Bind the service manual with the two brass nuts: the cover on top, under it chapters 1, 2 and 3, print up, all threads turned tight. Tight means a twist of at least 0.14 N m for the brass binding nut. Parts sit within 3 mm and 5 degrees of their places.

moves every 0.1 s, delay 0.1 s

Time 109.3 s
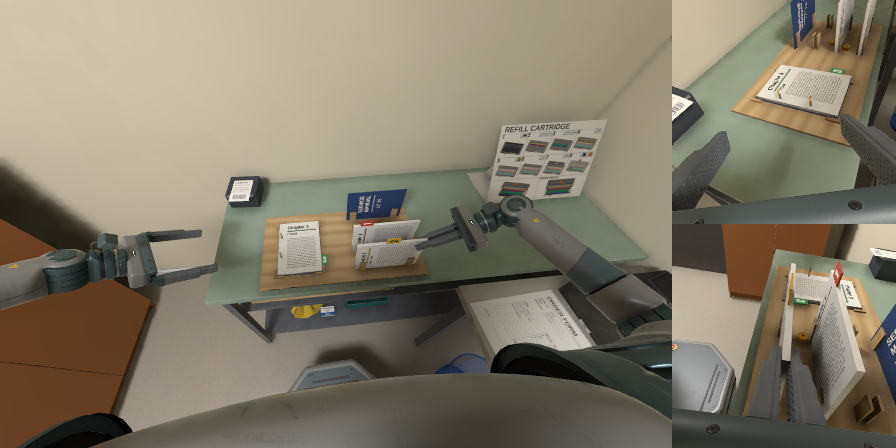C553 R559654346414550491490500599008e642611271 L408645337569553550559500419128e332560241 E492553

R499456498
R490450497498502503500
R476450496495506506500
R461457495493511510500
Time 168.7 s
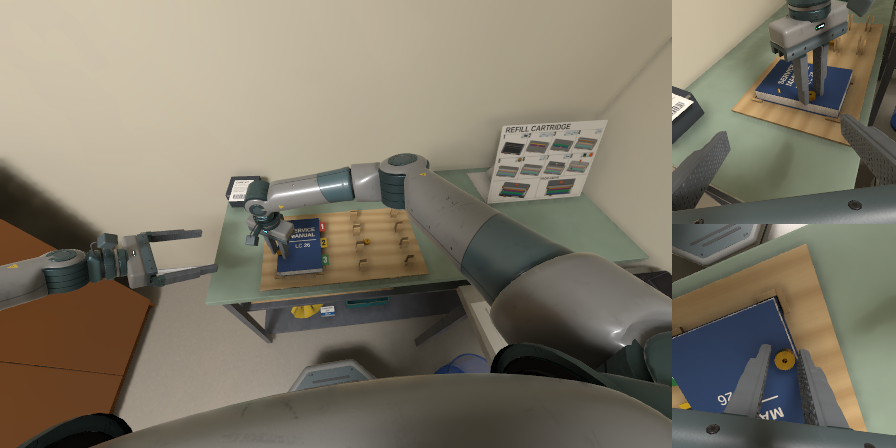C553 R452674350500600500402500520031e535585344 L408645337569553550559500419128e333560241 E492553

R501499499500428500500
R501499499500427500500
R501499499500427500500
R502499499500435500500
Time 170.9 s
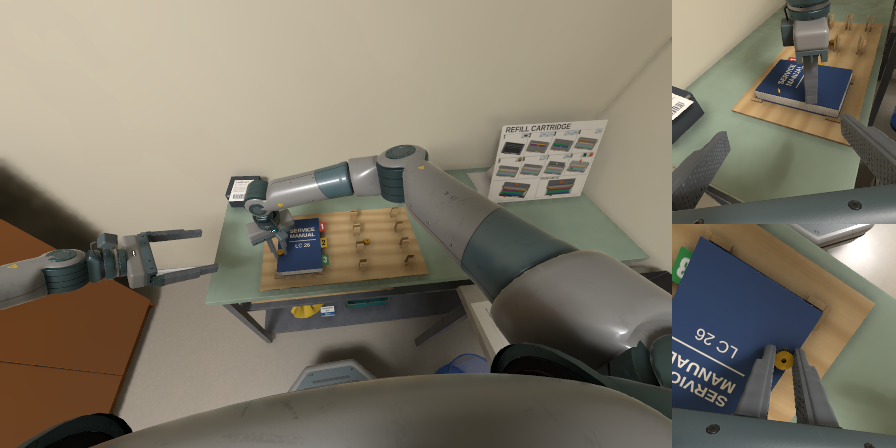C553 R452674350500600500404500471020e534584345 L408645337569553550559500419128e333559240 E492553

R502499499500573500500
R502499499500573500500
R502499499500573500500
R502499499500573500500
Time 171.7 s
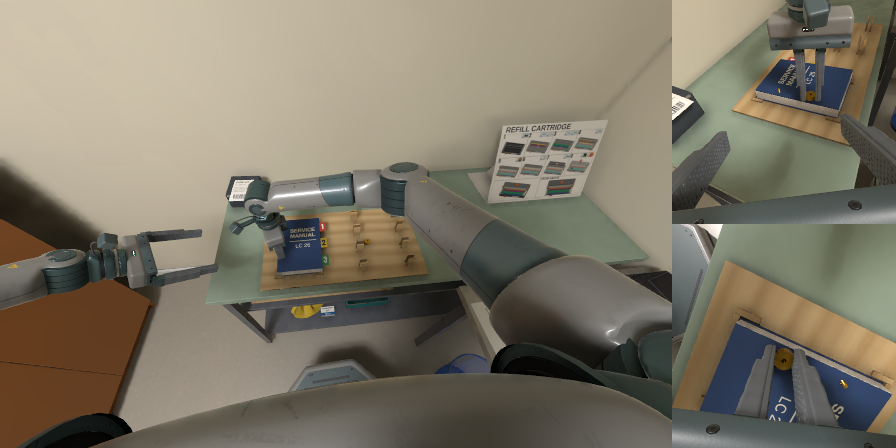C553 R452674350500600500470500596020e536592342 L408645337569553550559500419128e333559240 E492553

R502499499499573500500
R502499498499573500500
R502499498499573499500
R502499498499573499500
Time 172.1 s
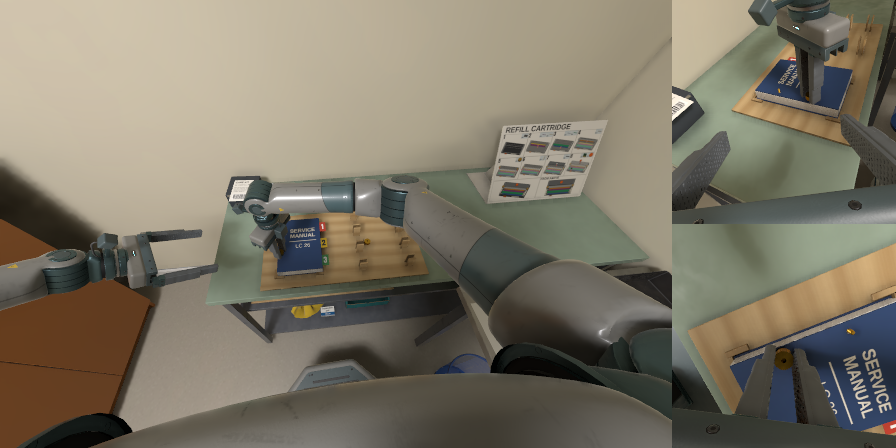C553 R452674350499600500559500581020e537600338 L408645337569553550559500419128e333560240 E492553

R502499498499573499500
R502499498500573500500e496522486
R502499498500572500500
R502499498500573500500
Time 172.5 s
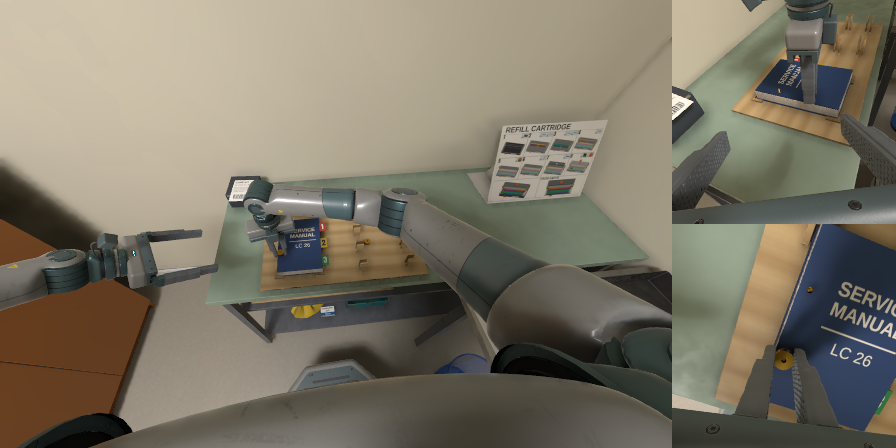C553 R452674350500600500600500510020e536607334 L408645337569553550559500419128e333560240 E492553

R502499498500573500500
R501499498500573500500
R501499498499572500500
R501499498499564500500
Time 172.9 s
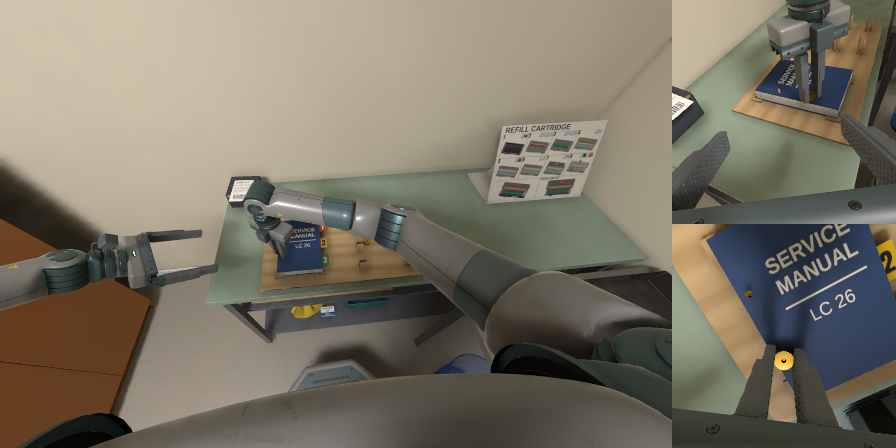C553 R452675350500600500574500433020e535614329 L408646337569553550559500419128e333560241 E492553

R501499498499549500500
R501499498500532500500
hold
hold
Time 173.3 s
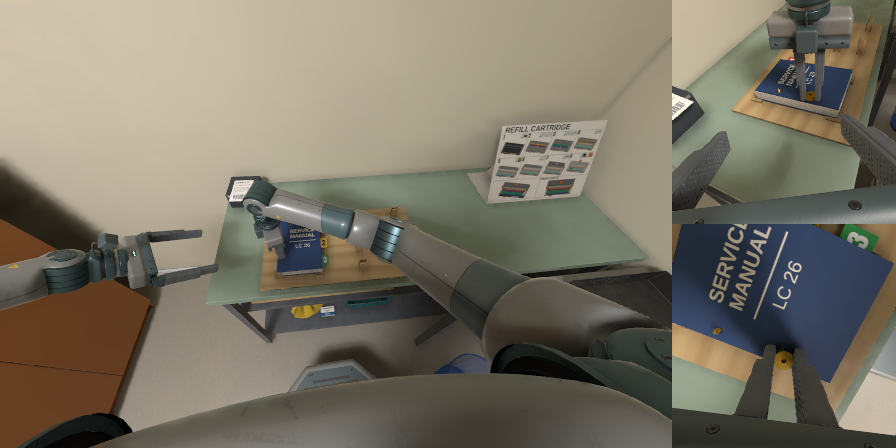C553 R452675350500600500529500404020e533618326 L408646337569553550559500419128e333560241 E492553

hold
hold
R501499498500500500511
hold
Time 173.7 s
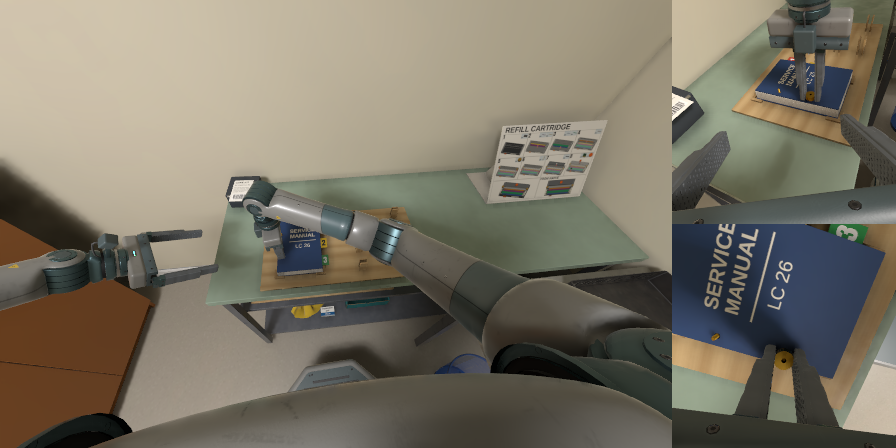C553 R452675350500600500526500403020e533618325 L408646337569553550559500419128e333560241 E492553

hold
hold
R501499500500496500500
R501499500500477500500
R501499500500454500500
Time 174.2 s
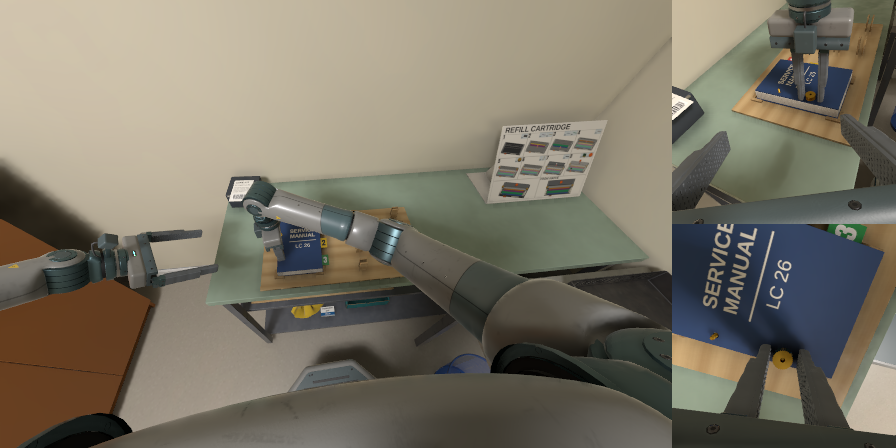C553 R452675350500600500528500404031e533618326 L408646337569553550559500419128e333560241 E492553

R501498500500437500500
R501499499500430500500e504480516
R501498499500428500500
R501499499499428501500
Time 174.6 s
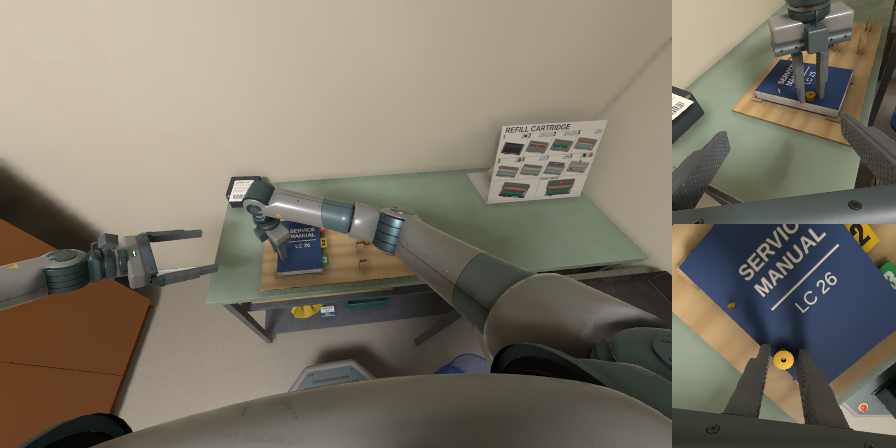C553 R452675350500600500583500444031e535611331 L408646337569553550559500419128e333560241 E492553

R501498499499427501500
R502499499499428501500
R501498499500427501500
R501499499500427501500
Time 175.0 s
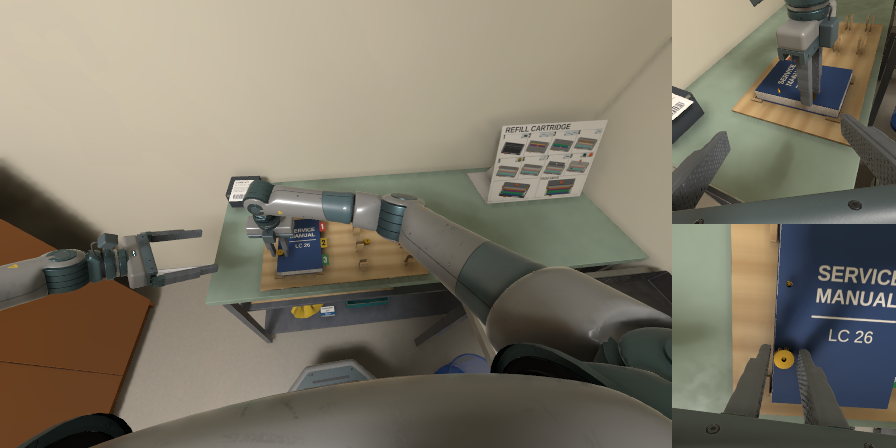C553 R452675350500600499597500523031e536603336 L408645337569553550559500419128e333560241 E492553

R501499499500427500500
R501499499500428500500
R501498499500428500500
R501498499500428501500
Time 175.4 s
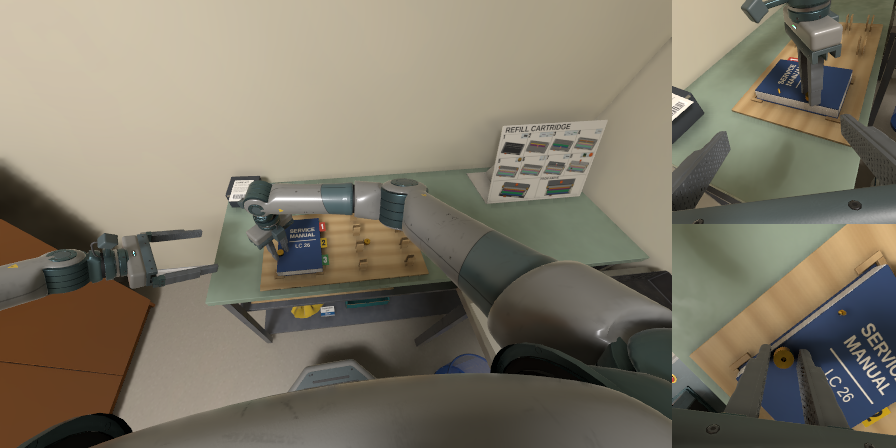C553 R452675350500600500548500588031e536597340 L408645337569553550559500419128e333560241 E492553

R501498499500427501500
R501499499500427501500
R501499499500427500500e496487504
R501499499500427500500
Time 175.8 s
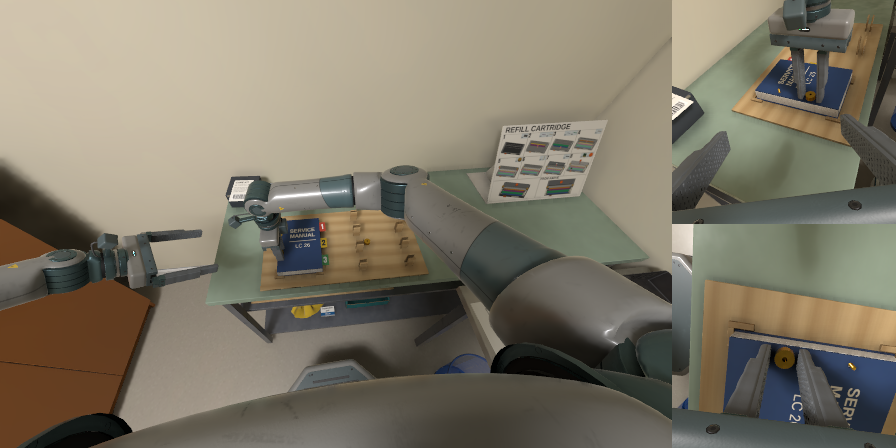C553 R452675350500600500468500595031e536591342 L408645337569553550559500419128e333560241 E492553

R501499499500427500500
R501499499500427500500
R501498500500428500500
R501499499500428500500
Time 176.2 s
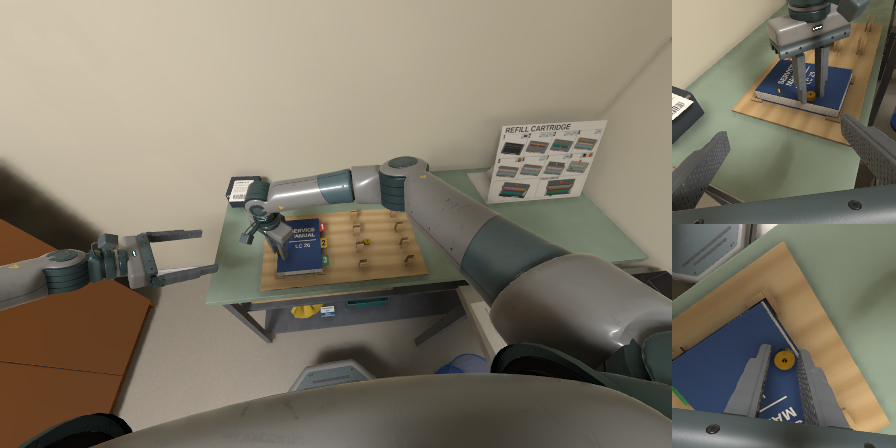C553 R452675350500600500408500539031e535586344 L408646337569553550559500419128e333560241 E492553

R501499500500428500500
R501499499500427500500
R501499499500427500500
R502499499500429500500
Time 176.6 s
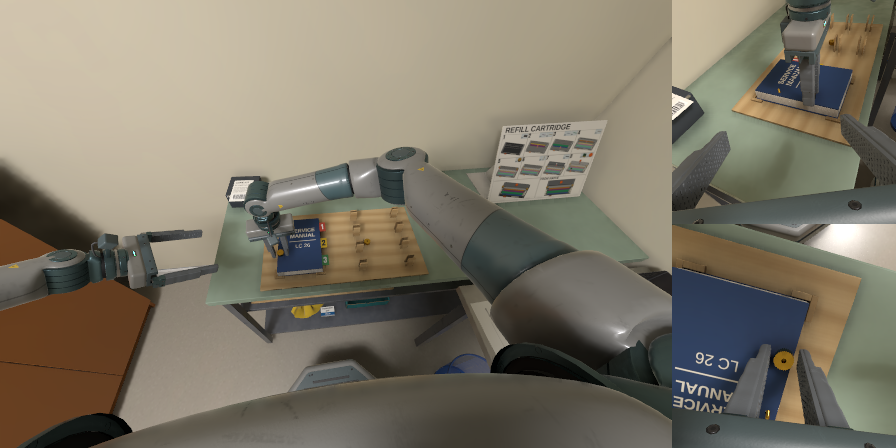C553 R452675350500600500409500459031e534582345 L408646337569553550559500419128e333560241 E492553

R501499499500442500500
R502498499500458500500
R501498499500476500500
R501499499
